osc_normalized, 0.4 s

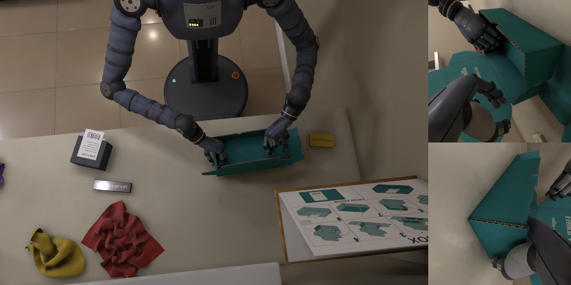R 570 0 24, 70 -1 -72, -2 100 -3, 5, tips 15 39 123, 21 58 125, 4 59 124, -13 59 121, -28 57 109. L 566 238 122, 81 17 -56, -11 98 14, 26, tips 15 -27 124, 23 -68 126, 7 -67 125, -10 -41 62, -22 -39 56. Base. Camera 801 -30 1279, -24 2 -97, 10 100 0

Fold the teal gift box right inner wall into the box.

[0.000, 0.000, 0.000, 0.000, 0.000, 0.000, 1.00, -0.013, 0.002, 0.002, 0.000, 0.000, 0.000, 0.000, 0.000, 0.000, 0.000, 0.000, 0.000, 0.009, 0.008, 0.004, 0.001, 0.010, 0.022, 0.000, 0.000, 0.000, 0.46, 0.000, 0.000, 0.000, 0.000, 0.000, 0.000, -0.006, 0.000, 0.000, 0.000, 0.004, 0.011, 0.001, -0.003, 0.007, 0.000, 0.000, 0.000]
